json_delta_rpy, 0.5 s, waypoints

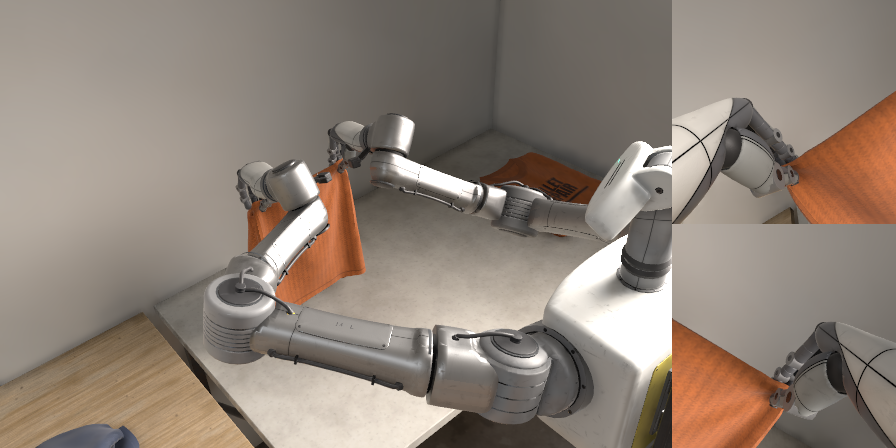R 799 5 386, 42 0 -91, 91 0 42, 3, tips 16 37 135, 26 55 136, 6 57 137, -11 52 131. L 796 218 387, 42 0 -91, -91 0 -42, 2, tips 16 -35 135, 26 -52 135, 9 -55 137, -11 -52 132. Base. Camera -292 746 1195, 67 -44 -60, -60 -80 -8

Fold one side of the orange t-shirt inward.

{"right": {"position": {"x": -11.8, "y": -17.3, "z": -52.5}, "rotation": {"roll": 0.2, "pitch": 0.6, "yaw": 0.6}, "grip": 0.00, "thumb": {"thumb_x": 6.0, "thumb_y": 44.0, "thumb_z": -22.0}, "index": {"index_x": -7.6, "index_y": -26.0, "index_z": -13.4}, "middle": {"middle_x": -0.8, "middle_y": -15.9, "middle_z": -9.3}, "ring": {"ring_x": 0.1, "ring_y": 0.2, "ring_z": 0.2}}, "left": {"position": {"x": -13.0, "y": -17.4, "z": -52.0}, "rotation": {"roll": 0.1, "pitch": 0.8, "yaw": 0.8}, "grip": 0.00, "thumb": {"thumb_x": 5.9, "thumb_y": -44.3, "thumb_z": -22.2}, "index": {"index_x": -8.2, "index_y": 22.7, "index_z": -11.9}, "middle": {"middle_x": -4.7, "middle_y": 15.7, "middle_z": -8.8}, "ring": {"ring_x": 0.0, "ring_y": 0.1, "ring_z": 0.0}}, "base": {"forward": 0.0, "left": -0.1, "turn_left": 0.0}}
